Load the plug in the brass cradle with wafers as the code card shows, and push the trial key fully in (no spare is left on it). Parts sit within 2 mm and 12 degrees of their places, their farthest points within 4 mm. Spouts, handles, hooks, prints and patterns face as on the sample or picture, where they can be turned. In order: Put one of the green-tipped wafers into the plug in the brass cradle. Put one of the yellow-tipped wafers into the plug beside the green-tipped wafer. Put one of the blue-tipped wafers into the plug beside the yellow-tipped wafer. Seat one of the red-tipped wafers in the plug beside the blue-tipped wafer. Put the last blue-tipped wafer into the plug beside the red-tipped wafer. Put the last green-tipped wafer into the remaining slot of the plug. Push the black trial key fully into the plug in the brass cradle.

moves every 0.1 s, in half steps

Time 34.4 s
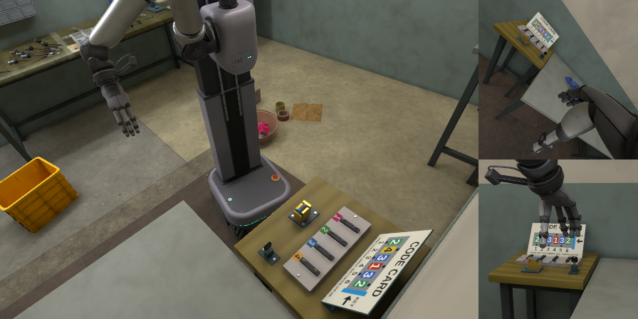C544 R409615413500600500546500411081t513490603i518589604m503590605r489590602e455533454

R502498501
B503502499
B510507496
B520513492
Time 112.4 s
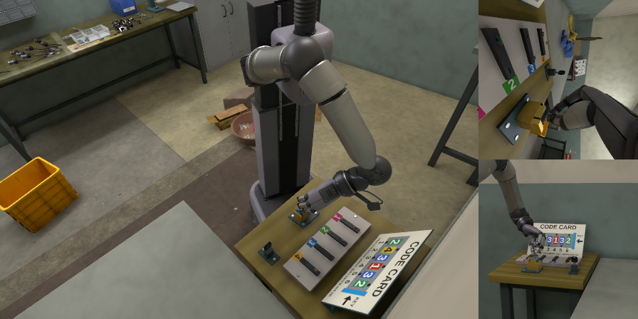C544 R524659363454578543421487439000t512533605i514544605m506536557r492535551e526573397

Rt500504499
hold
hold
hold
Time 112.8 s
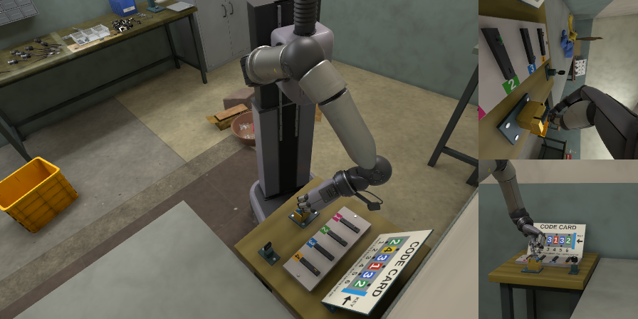C544 R524659363454578543421487439000t512534605i514544605m506536557r492535551e526573397

R500500503
R499502504503500502500
R500504503508500506500
R502504501515500511500
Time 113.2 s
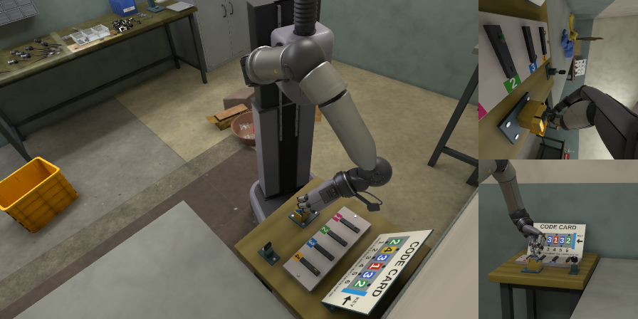C544 R524659363453576545422487439000t511534605i514544605m506536557r492535551e526574396

R503504500520500517500t502504498
R503502500524500522500
R504504498525500523500
R506504499525500523500
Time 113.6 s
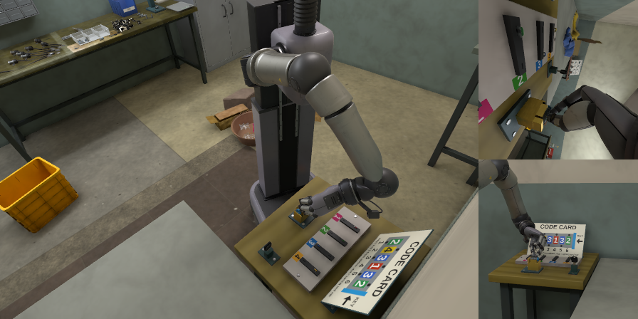C544 R524660363445563555423487437000t512534604i514544605m506536557r492535551e529581395

R504504501518500516500
hold
hold
hold
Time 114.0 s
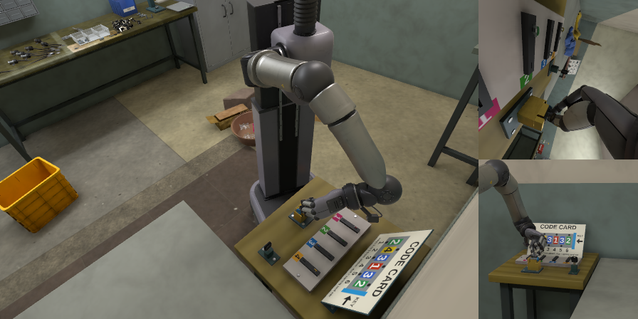C544 R525660363442556559424487437000t512534604i514544605m506536557r492535551e531586394

hold
hold
hold
hold
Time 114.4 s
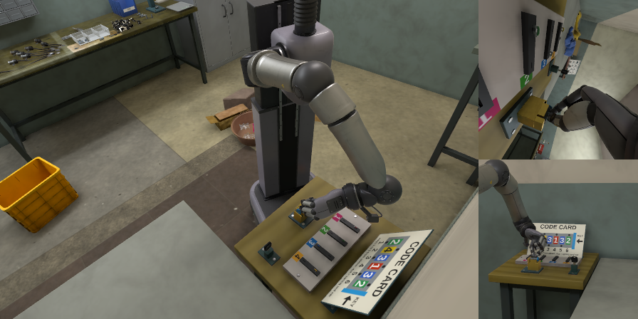C544 R525660363442556559424487437000t512534604i514544605m506536557r492535551e531586394

hold
hold
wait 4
Rt500501500i500498500
Rt500501500i500499500
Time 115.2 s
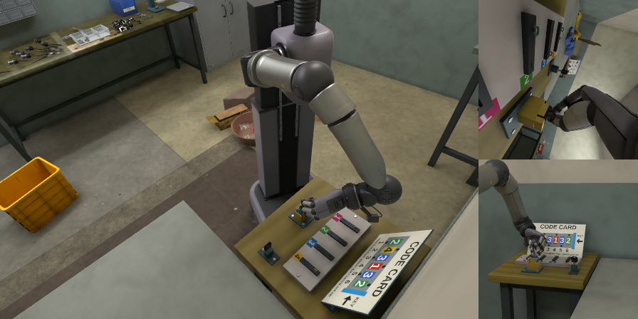C544 R525660363442556558424487437000t512534604i514544605m506536557r492535551e531586394

Rt500498500i500501500
Rt500497500i500503500
hold
Ri500502500
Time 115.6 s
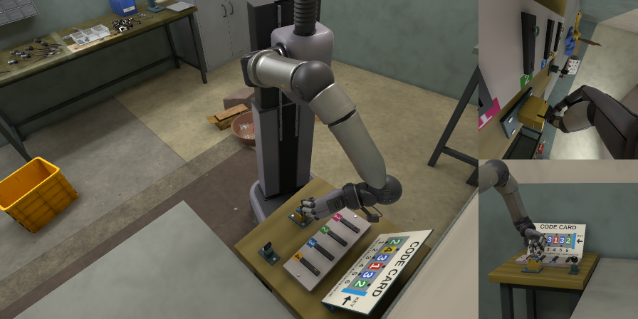C544 R525660363442556558424487437000t512532604i514546605m506536557r492535551e531586394

R500498500i500502500
hold
Ri500502500
Ri500503500
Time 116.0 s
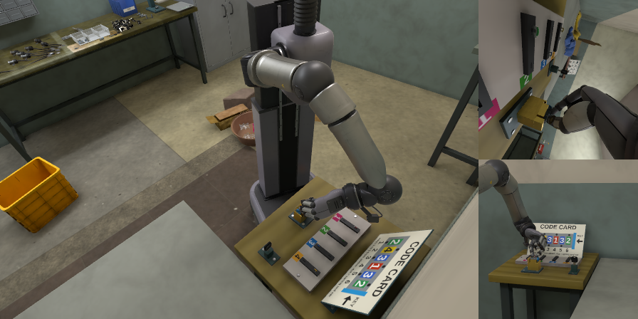C544 R525660363442556558424487437000t512531604i514546605m506536557r492535551e531586394

hold
Rt501500500i499503501
Ri499502501
hold
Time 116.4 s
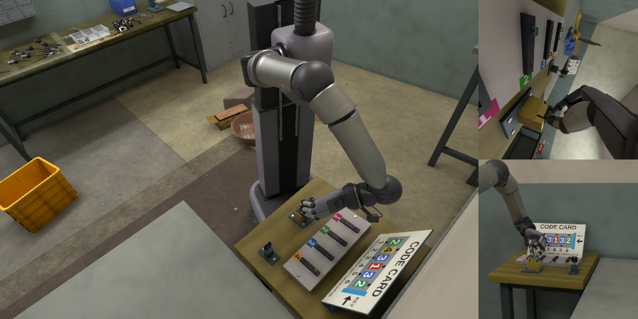C544 R525660363442556558424487437000t512531604i514548605m506536557r492535551e531586394

hold
hold
hold
hold
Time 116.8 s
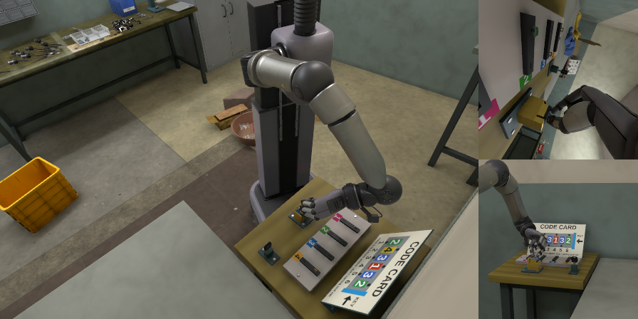C544 R525660363442556558424487437000t512531604i514549605m506536557r492535551e531586394

Ri500499500
hold
hold
Rt501501499
Ri501499500
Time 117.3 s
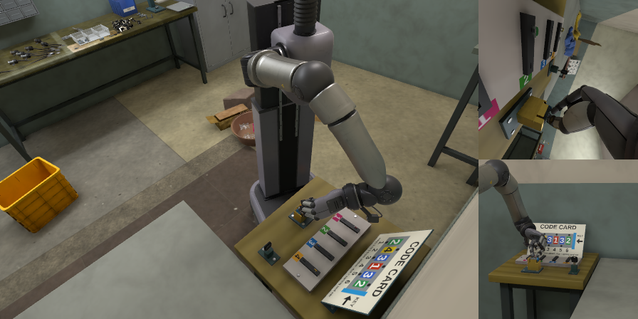C544 R525660363442556558424487437000t512531604i513548605m506536557r492535551e531586394

R500496503t501496500i500503500m500500501r500500501
R500492503t501494500i500505500m500500502r500499503
R500486503500496500500t500494501i499506500m500499503
R500480503501488496500t500497501i499503500m500499503r500499503e502470511
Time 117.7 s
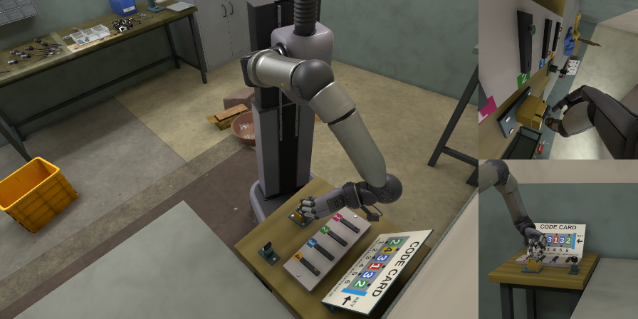C544 R525659363441556558425487436006t513526604i513553605m506536559r492534554e531585394

R502478504501474491500m500500502
R501484506502458484500m500500502
R501490508502444480500
R500494510502436477500m499501501
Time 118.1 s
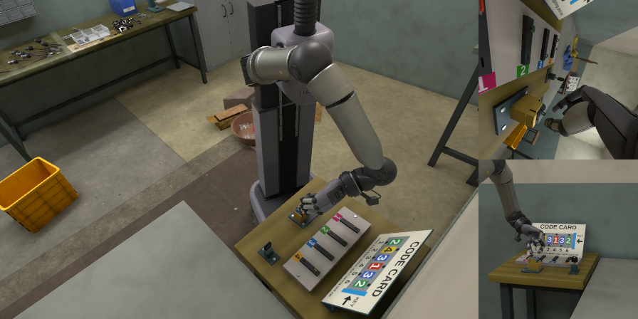C544 R524657363434561543442494419007t513525605i513553605m506536562r492534555e530576397

R502494511503432475500
R502496511503432475500
R500496510503430475500
R499496509501430474500
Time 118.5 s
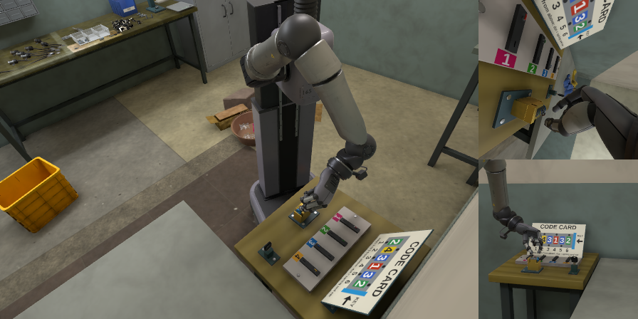C544 R524656363431571517477501403007t513525605i513553605m505537562r492534555e524564402

R499496509503430472500
R497496510504432474500
R497498510504432474500
R497498510503432475500
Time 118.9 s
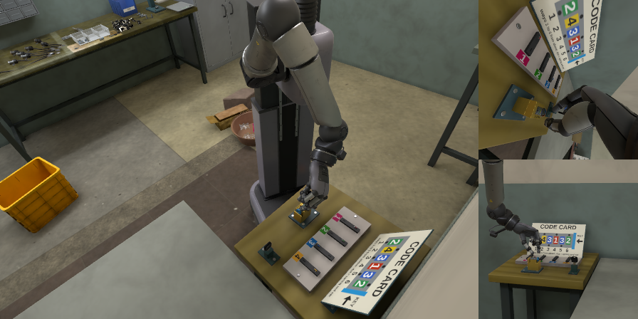C544 R524656363441581492517503402007t513526605i513553605m505537562r492534555e514555407

R497498510503430475500
R496498509503430475500
R497498508505434476500
R497502508502446480500
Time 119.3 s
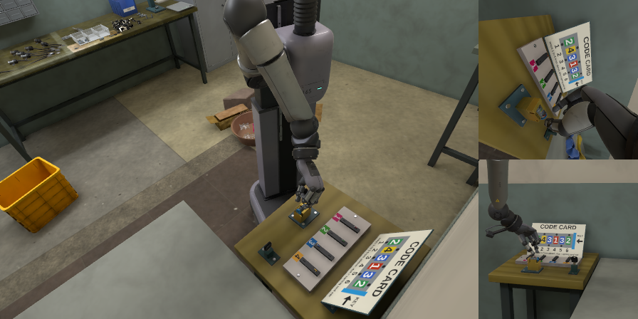C544 R524656364460588474554500416007t513526605i513553605m505537562r492534555e497552410

R498506506501460486500
R500508503
R502506501500490497500
hold
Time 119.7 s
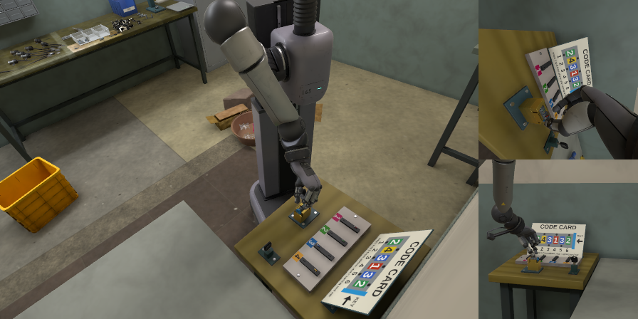C544 R524658364468590470564497423007t513526605i513553605m505537562r492534555e486554410

hold
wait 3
R503504500
R503508500
R503510500
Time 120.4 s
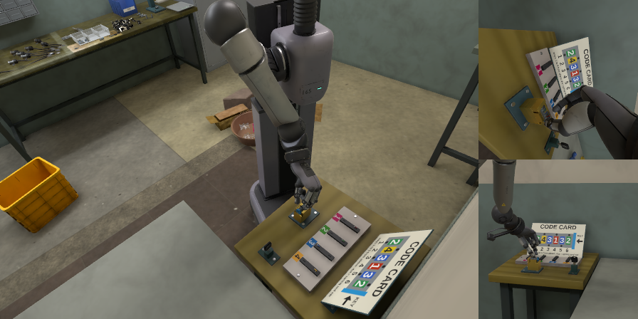C544 R524659364468590470564497423007t513526605i513553605m505537562r492534555e486555409

R502510501
R502508501
R503504500
hold
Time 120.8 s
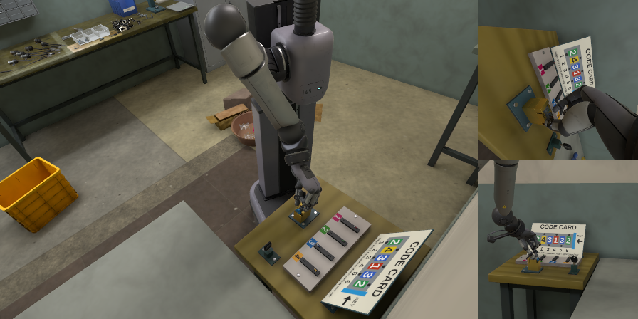C544 R524660364468590470564497423007t513526605i513553605m505537562r492534555e486556407

R504500498
hold
hold
hold
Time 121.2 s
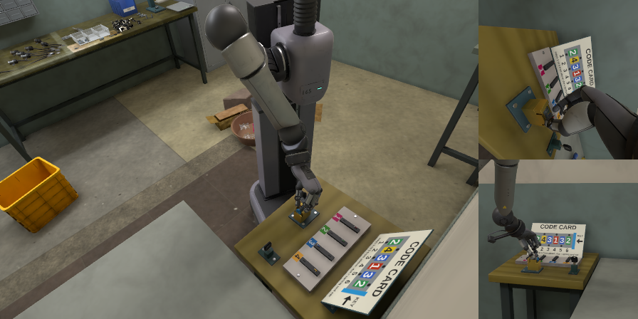C544 R524660364468590470564497423007t513526605i513553605m505537562r492534555e486556407

hold
Rt500505500i500496500
hold
Rt500505500i500496500
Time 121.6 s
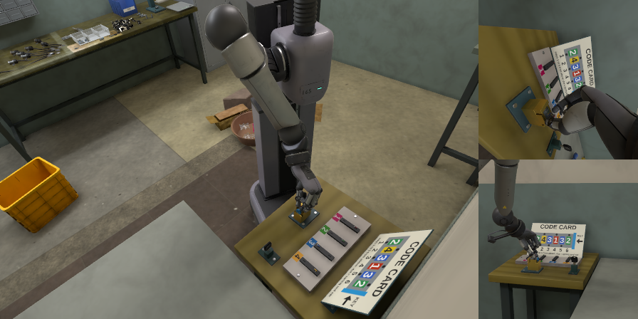C544 R524660364468590470564497423003t513529605i513551605m505537562r492534555e486556407

Rt500505500i501496500
Rt500505500i501496500
Rt500500499i501495500
Rt500504498i500497499
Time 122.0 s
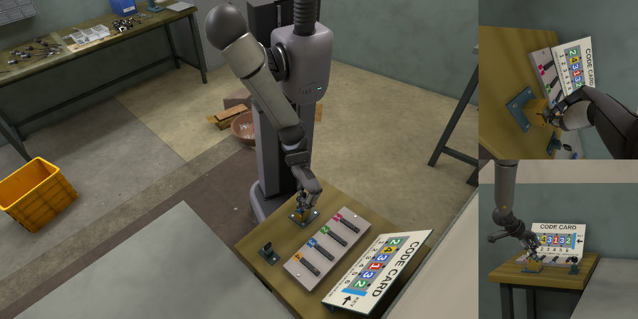C544 R524660364468590470564497423000t512531605i514548606m505537562r492534555e486556407

Rt501505498m500500498r500500499
Rt501507499i500497499r500500498
Rm500500497
Rt501505499r500501498
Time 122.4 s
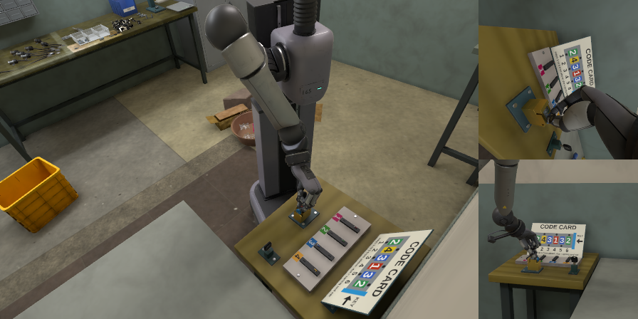C544 R524660364468590470564497423000t512532605i513548606m505537560r492534553e486556407

hold
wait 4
R503500500
hold
hold
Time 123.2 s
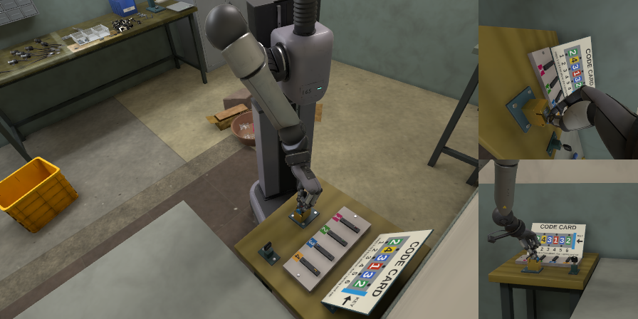C544 R524660364468590470564497423000t512532605i513548606m505537559r492535552e486556407

hold
hold
R503500500509500509500
R504500498518500516500
R505500496524500522500e584466521
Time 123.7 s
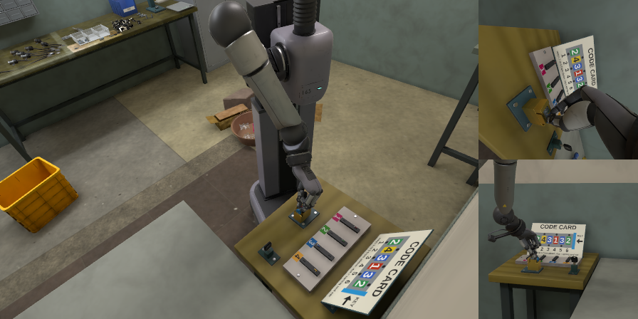C544 R524660364465590473564502423000t512532605i513548606m505537559r492535552e490554408

R507500497525500523500
R506500499518500516500
hold
hold
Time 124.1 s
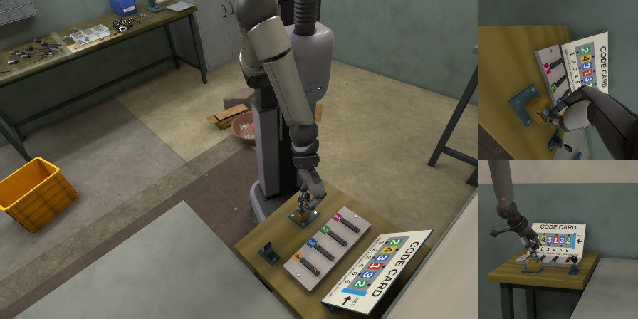C544 R525660363456588483563517424000t513532605i513548606m505537559r492535552e503550411

hold
hold
hold
hold
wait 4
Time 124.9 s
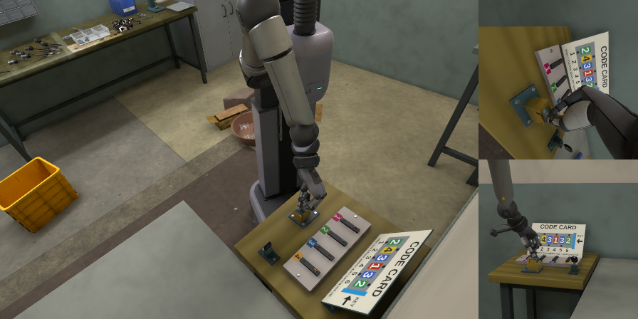C544 R525660363456588484563518425000t513532605i513548606m505537559r492535552e504550411

Rt500504499i501496498r500500499
Rt500502499i500498499
Rt500499500i500501500r500500501
Rt500498500i500502500r500500501
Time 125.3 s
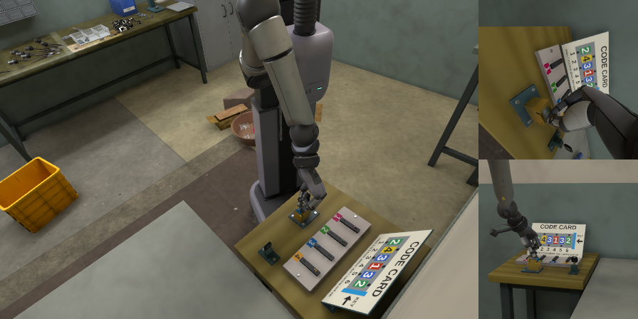C544 R525660363456588484563518425000t512531605i513548605m505537559r492535552e504550411

Rt500497500i499503500
Rt500497500i499505500
Rt500495500i499507501m500500501r500500501
Rt500497500i499507501m500500502r500499502
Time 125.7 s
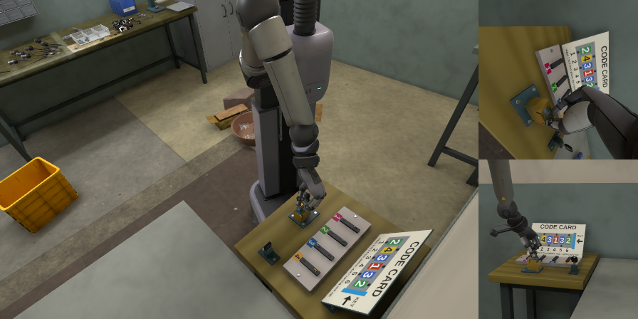C544 R524660364456588484563518425003t512527605i513549605m505537559r492535553e504550411

Ri499507501
Rm500500502r500500502
Ri499506501r500500501
R501500498i500502500r500500501
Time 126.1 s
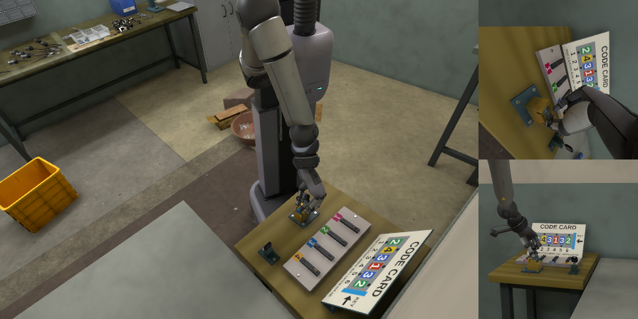C544 R524660363456588484563518425008t512526605i512556606m505537562r492534555e504550411

Ri500498500m500500501
hold
hold
hold
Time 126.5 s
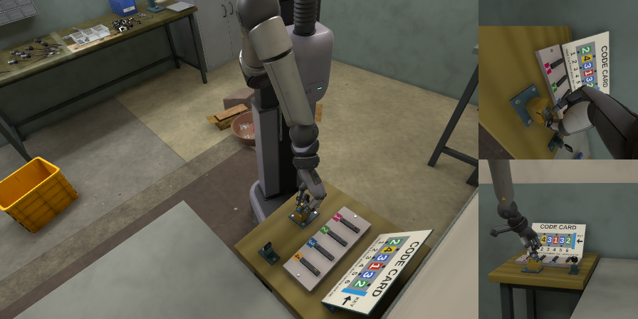C544 R524660363456588484563518425007t512526605i513554606m505537562r492534555e504550411

hold
R499498504492500494500
R498496506482500484500
R495496506473500476500
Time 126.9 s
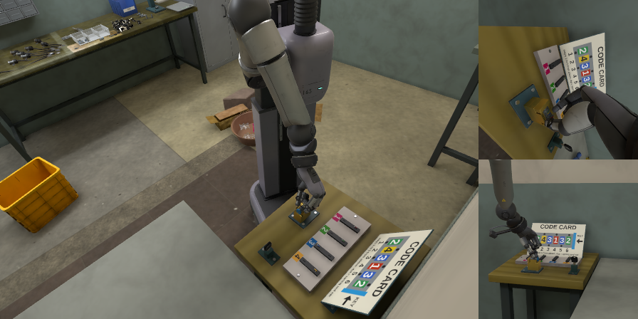C544 R524660364458589480564513424007t512526605i513553606m505537562r492534555e499551410

R495496506469498471500
R498496506468500469500
R500496507470500473500
R501496506478500482500
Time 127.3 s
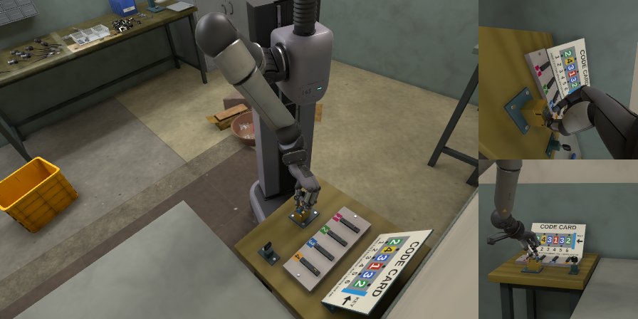C544 R524660364474589463564487424007t512526605i513553606m505537562r492534555e481559406

hold
hold
hold
hold
Rt501505500i501494500
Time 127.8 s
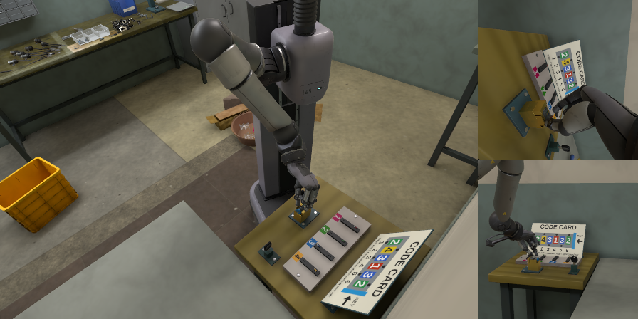C544 R524660364477589460564483425007t512526605i513553606m505537562r492534555e477562406

Rt500506500
Rt500506500i501493500
Rt500506499i501493499
Rt500503499i500495499
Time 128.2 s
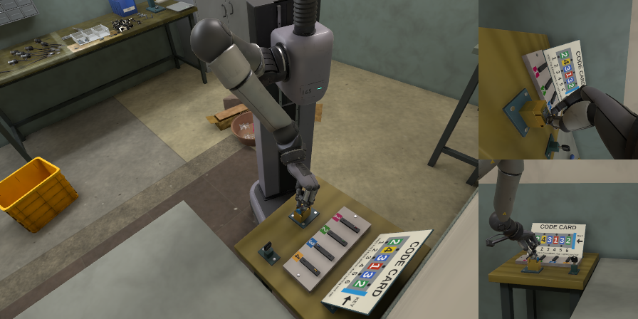C544 R524660364476589460564483425000t512530605i513548606m505537562r492534555e477562406

Rt501504498i501495498m500500498r500500498
Rm500500497
Rr500500498
Rm500500498r500500498
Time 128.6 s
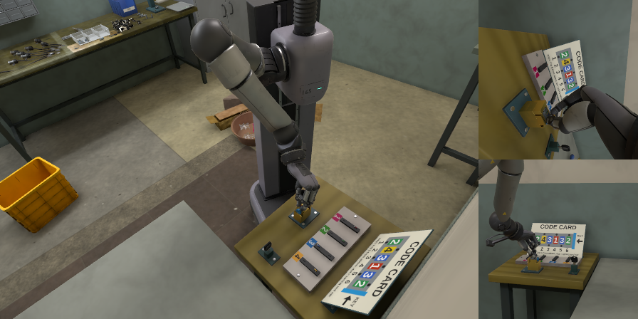C544 R524660364476589460564483425000t513530604i514547606m505537560r492534554e478562406

hold
hold
R503500500509500509500
R504500498518500516500e540472509
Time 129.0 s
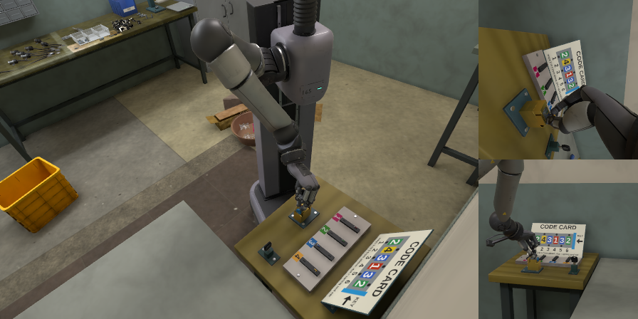C544 R524660364476589461564484425000t513530604i514547606m505537559r492534552e478561406

R506500495524500522500
R508500496525500523500
R506500499518500516500
hold
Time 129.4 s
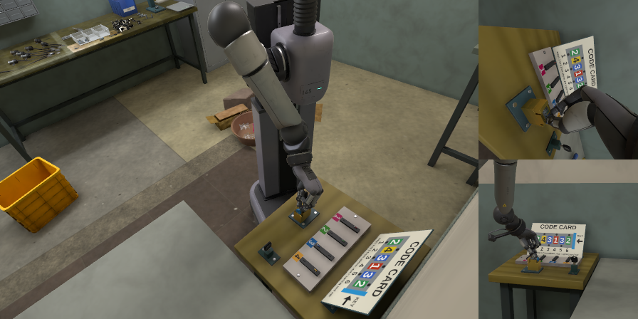C544 R524660364466590472565501424000t513530604i514547606m505537559r492534552e489555408

R502500501
hold
hold
hold
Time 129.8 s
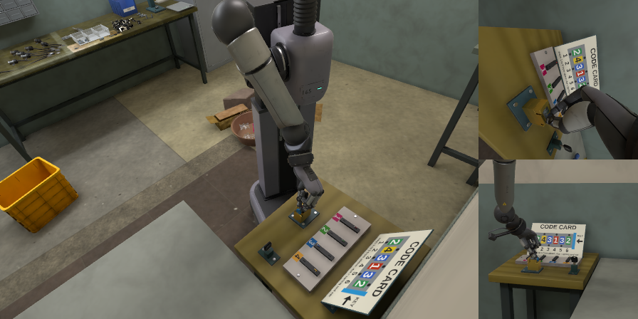C544 R524660364464590474565504424000t513530604i514547606m505537559r492534552e490554408

hold
hold
hold
hold
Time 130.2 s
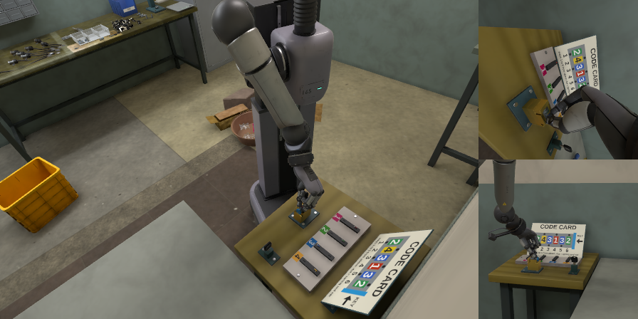C544 R524660364464590474565504424000t513530604i514547606m505537559r492534552e490554408

hold
R500498503
hold
hold
hold
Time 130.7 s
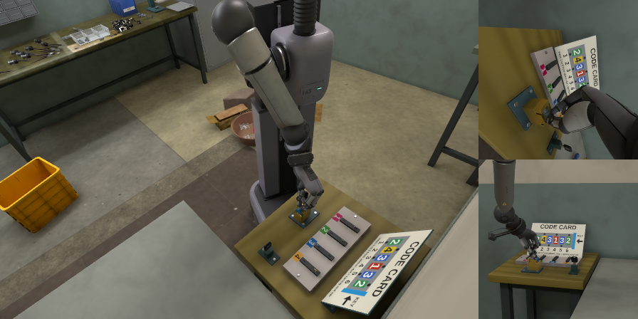C544 R524660364464590474565504424000t513530604i514547606m505537559r492534552e490554408

hold
hold
hold
Rt501503499i500497499m500500499
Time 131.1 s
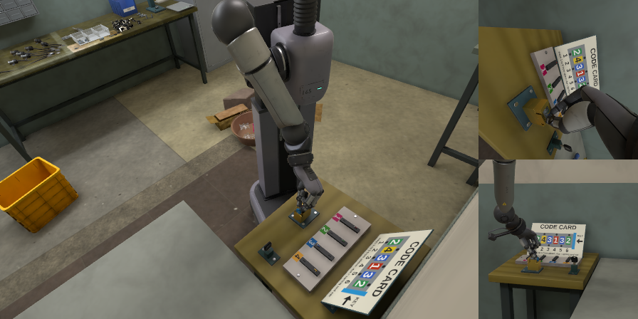C544 R524660364464590474565504424000t513530604i514547606m505537559r492534552e490554408

Rt500501500i500499500m500500499
Rt500499500i500501500m500500501
Rt500498500i500502500m500500501
Rt500496500i500503500
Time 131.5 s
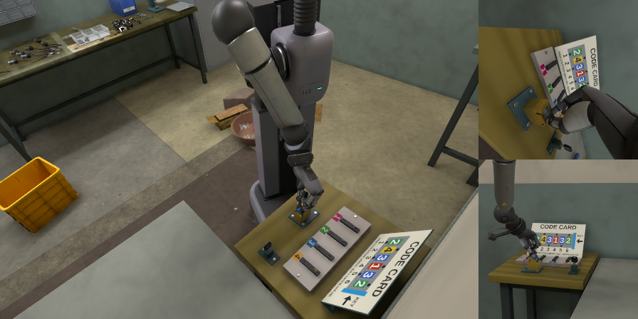C544 R524660364464590474565504424002t513529605i514549606m505537559r492534552e490554408

Rt500496500i500504500
Rt500498500i500504500r500500501
Rt500499500i499503500m500500501r500500502
Rm500500502r500500503
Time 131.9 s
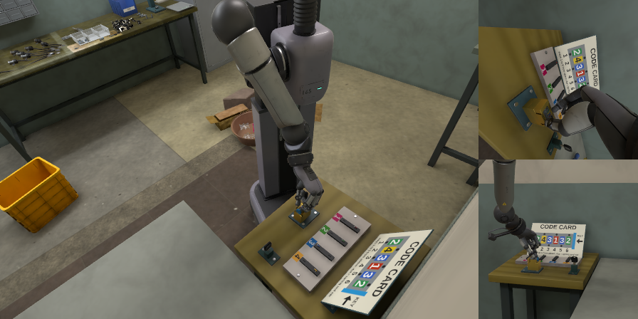C544 R524660364464590474565504424007t513526604i513553606m505537560r492534553e490554408

hold
hold
Rm500500501
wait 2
R502494501t500503500i500495499
R502490501t500504499i501494498m500500499r500500499
R501484498497494500500t500502499i500496499m500499500r500500501
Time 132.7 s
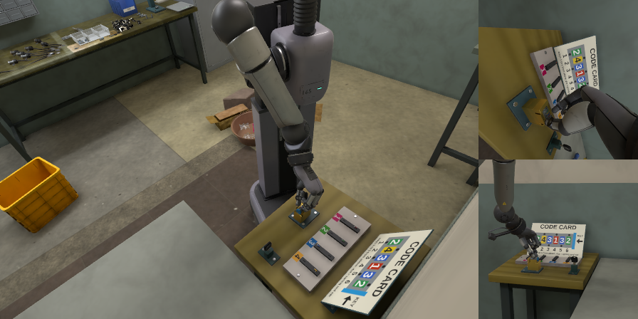C544 R524660364464590474565504424003t513528604i513550605m505537562r492534555e490554409

R502480494496484499500t500501500i500501500m500500501
R502484487490466497500t500499501m500500501r500500501
R502490480486450495500
R503498472482436494500
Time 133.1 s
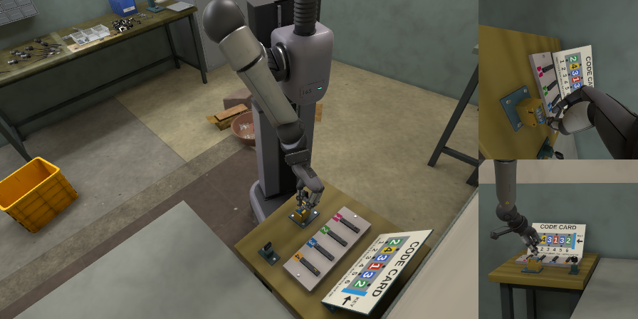C544 R525657362470589465576500435003t513528605i513550605m505537562r492534556e483555410

R505504466479426492500
R505508466477422494500
R503508465476420492500
R503508465475420494500
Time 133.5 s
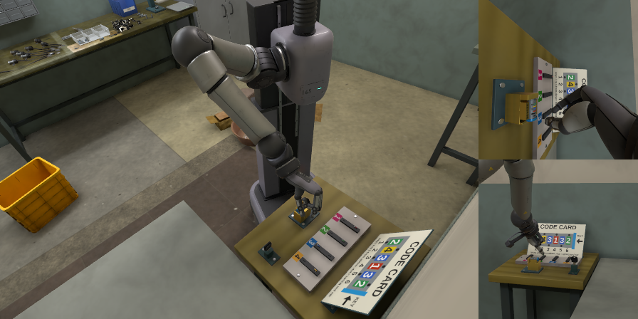C544 R526658355494584447596490474004t513528605i513551605m505537562r492534556e462568411

R503508465475420494500
R498510462476422495500e416662518
R492512460476426495500e450640508
R490510459477426494500e484602491
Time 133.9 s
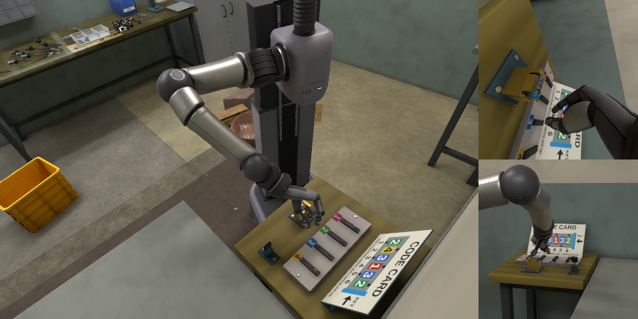C544 R528660349522577440597487520004t513528605i513551605m505537562r492534556e447593413

R495508459479428492500
R505512462481438492500
R515520466485452494500
R519526474491472496500
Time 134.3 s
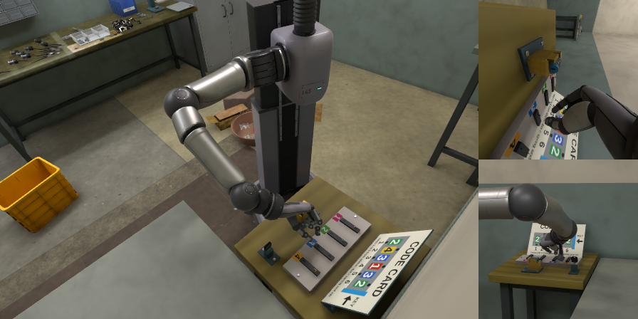C544 R528662342547569445583488555004t513528605i513551605m505537562r492534556e451602407

R517528483494486498500
R511520491
R507512497
R503506500500500500500
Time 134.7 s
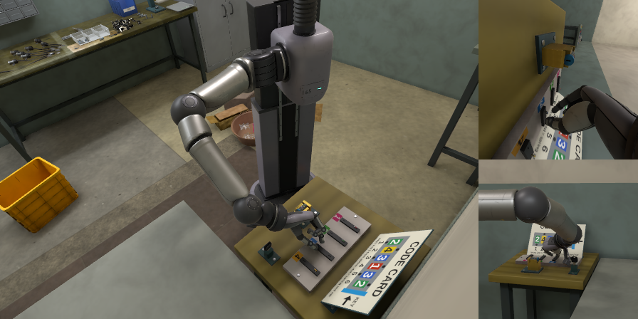C544 R530666339551567446579489560004t513528605i513551605m505537562r492534556e455604403

hold
hold
hold
hold
R502504504
